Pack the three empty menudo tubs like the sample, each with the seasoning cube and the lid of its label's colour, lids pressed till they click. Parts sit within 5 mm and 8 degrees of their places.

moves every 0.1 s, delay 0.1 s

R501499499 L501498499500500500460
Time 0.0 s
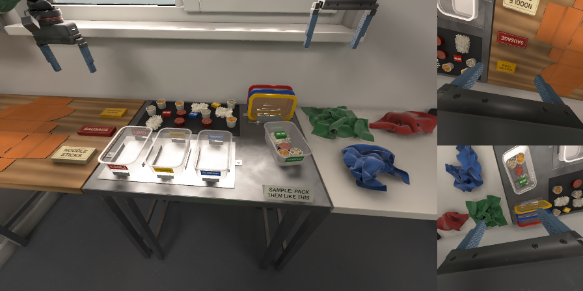C543 R571540384500600500400500508110e660506296 L381561400500600500400500508110e318527292 E505542

L507501499500500500460
L516507499500499500463
L527513499
L537518499500499500500
L544522499500499500500e514494523
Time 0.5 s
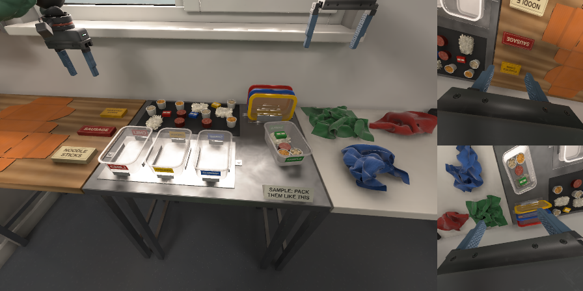C543 R571540384500600500400500508110e660506296 L389566400500600500400500507065e320527294 E505542

L546524499500498500500e516493525
L545523499e518493527
L546524499501498500500
L545523499
L547524498500498500500
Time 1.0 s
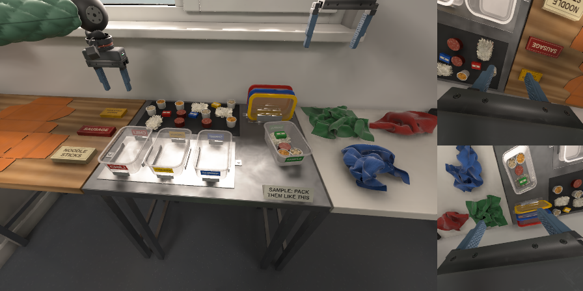C543 R571539384500600500400500508110e660506296 L412579400499600500400499504065e326524305 E505542

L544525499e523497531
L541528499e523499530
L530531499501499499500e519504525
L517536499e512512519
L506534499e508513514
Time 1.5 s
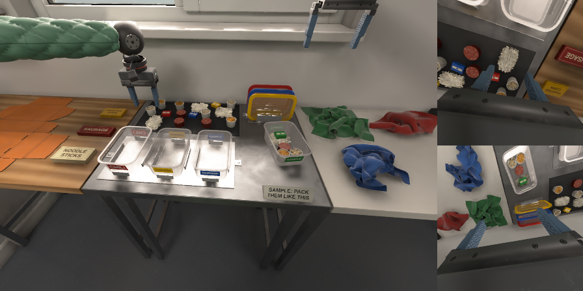C543 R571540384500600500400500508110e660506296 L431595400500600500400500502065e335523318 E505542

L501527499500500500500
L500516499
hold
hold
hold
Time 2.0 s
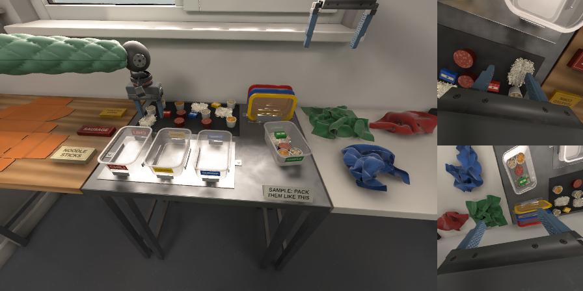C543 R571540384500600500400500508110e660505296 L432605400500600500400500502065e337527320 E505542

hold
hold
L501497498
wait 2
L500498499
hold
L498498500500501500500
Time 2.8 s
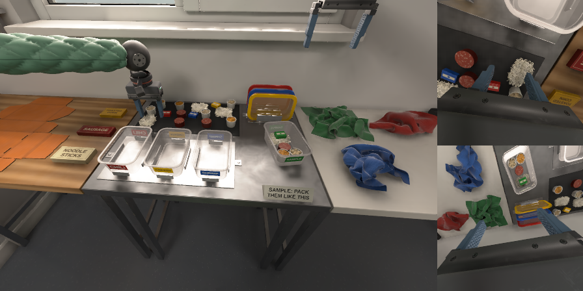C543 R571540384500600500400500508110e660506296 L432605400500600500400500502065e336527320 E505542

L492499502500504500500
L485499504500507500500
L483499505500509500500
L484499504500508500500
L491499502
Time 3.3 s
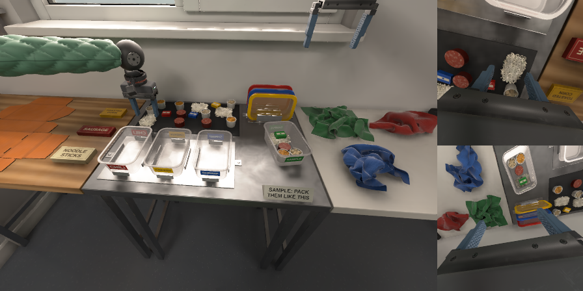C543 R571540384500600500400500508110e660506296 L427605402500600500401500512065e334529318 E505542

L498499500500502500500
hold
L501498499
hold
hold
L501502499500504500497e505499506
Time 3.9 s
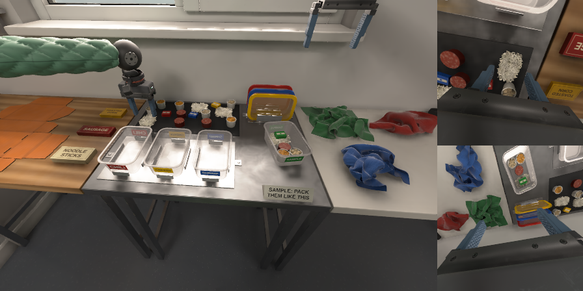C543 R571540384500600500400500508110e660506296 L425605402500600500401500515065e333530317 E505542

L502507499500508500500
L502511499500507500500
L501514498500505500500
L500515498501502500497
L500513499
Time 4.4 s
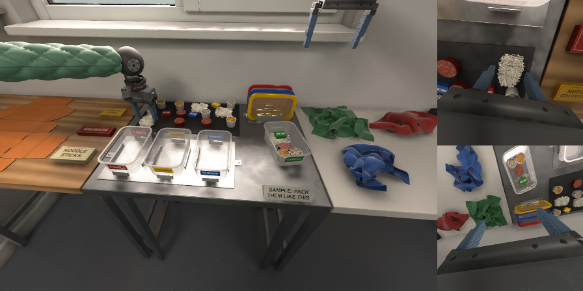C543 R571540384500600500400500508110e660505296 L426611402500600500403500525059e334531318 E505542

L500506499500500500497
L501501499
L501499499500500500497
hold
L500498499500500500497
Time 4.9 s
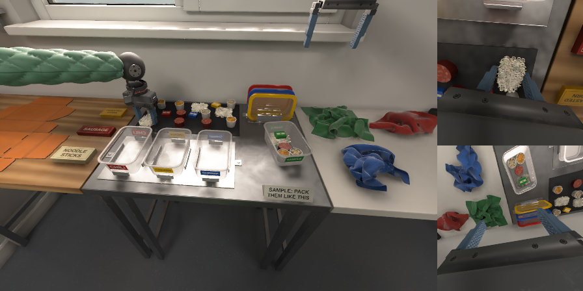C543 R571539384500600500400500508110e660505296 L426614402500600500403500525053e334533319 E505542

hold
hold
hold
L501498499500500500497
L501498499500500500496
hold
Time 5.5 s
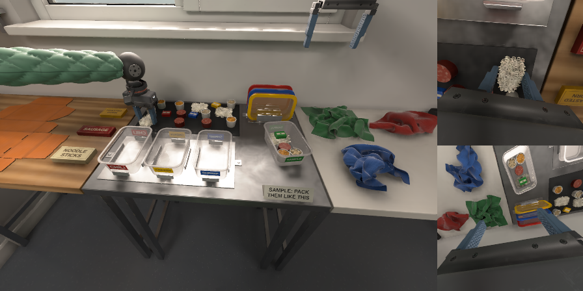C543 R571540384500600500400500508110e660505296 L426614402500600500403500525050e334533319 E505542

hold
hold
L500498499500500500497
L500498499500500500496
L500499499501500500508
hold
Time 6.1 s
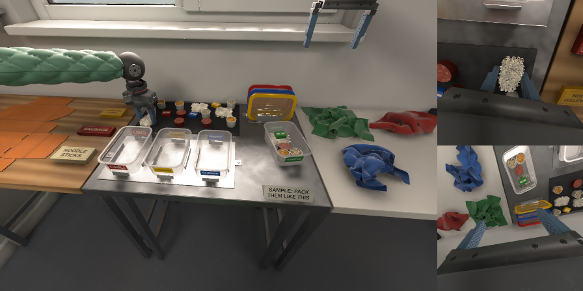C543 R571540384500600500400500508110e660505296 L426614402500600500403500525045e334533319 E505542

L501498499500500500508
L501498499
hold
hold
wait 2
L500491499
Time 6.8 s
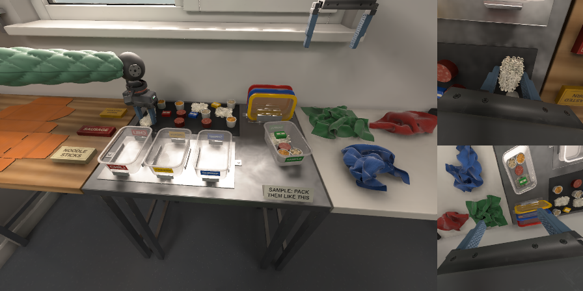C543 R571540384500600500400500508110e660505296 L426614402500600500403500525045e334533318 E505542

L500482499e504493503
L500471499e505488502
L501464498500501501500
L501461493500506500500
L501465488500511500500
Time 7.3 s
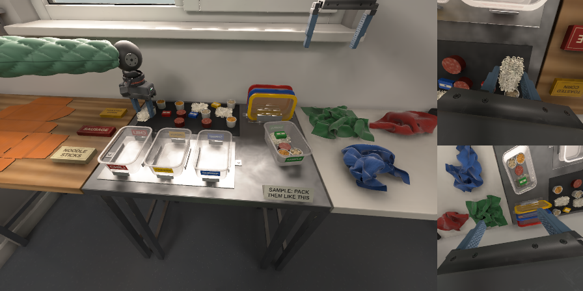C543 R571539384500600500400500508110e660505296 L426604402500600500403500525045e333529317 E505542

L500477484500515500500
L501489482500518500500e498499497
L501495481500519500500e498500497
L501497481500519500500e497503497
L501499480500519500500e496504496
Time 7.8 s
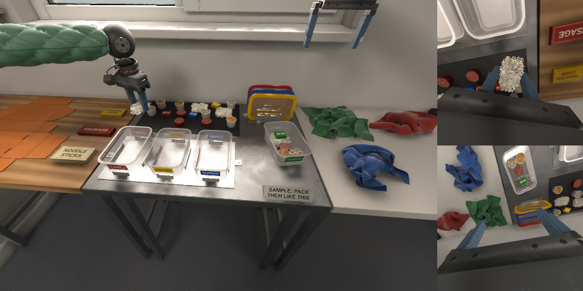C543 R571540384500600500400500508110e660506296 L426594395500600500414500551045e330527312 E505542

L501499480500519500500
L501498480500519501500
L501498481499519500500
L501499481499519500500
L501499480500519500500
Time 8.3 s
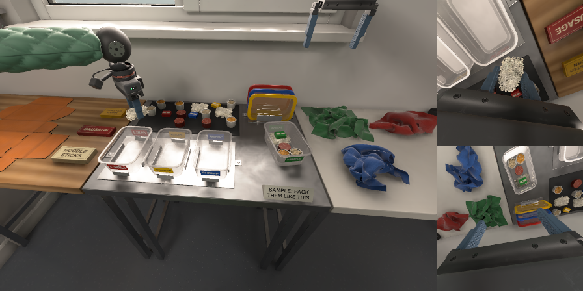C543 R571540384500600500400500508110e660506296 L426594385500600500437500577045e326529307 E505542

L501499480500519500500e497502496
L501498480500519500500e497502496
L501498481500519500500e497502496
L501498481500519500500
L501498481500519500500
